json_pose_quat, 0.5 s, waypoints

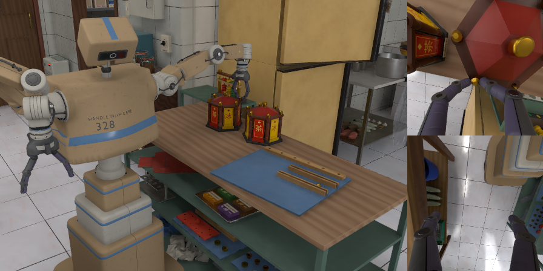R 290 -372 190, 0 0 -100, 0 100 0, 126, tips 0 -74 146, 0 74 147. L 23 802 161, 0 0 -100, -98 -18 0, 15, tips 0 16 145, 0 -15 146. Base. Camera 1397 -769 790, -67 64 -38, 68 73 1
{"right": {"position": [0.290, -0.372, 0.190], "rotation": [0.001, 0.000, -1.000, 0.000], "gripper": 0.126, "thumb": [0.000, -0.074, 0.146], "index": [0.000, 0.074, 0.147]}, "left": {"position": [0.023, 0.802, 0.161], "rotation": [0.001, 0.767, -0.642, 0.002], "gripper": 0.015, "thumb": [0.000, 0.016, 0.145], "index": [0.000, -0.015, 0.146]}, "base": [0.000, 0.000, 0.000]}

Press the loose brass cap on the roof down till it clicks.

{"right": {"position": [0.290, -0.372, 0.189], "rotation": [0.002, 0.000, -1.000, 0.000]}, "left": {"position": [0.022, 0.802, 0.170], "gripper": 0.012, "thumb": [0.000, 0.015, 0.145], "index": [0.000, -0.013, 0.145]}}
